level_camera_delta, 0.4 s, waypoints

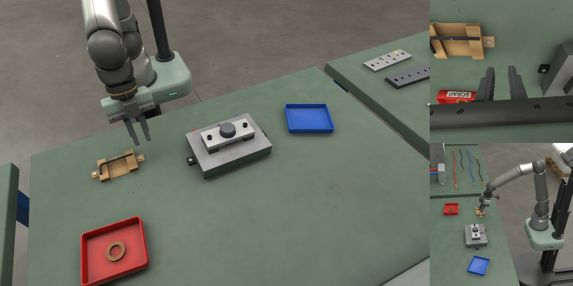R -208 499 431, 14 94 -30, 87 3 49, 20. Camera 1443, -3 77 63, 100 4 0

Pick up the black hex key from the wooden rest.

R455514498479427524500
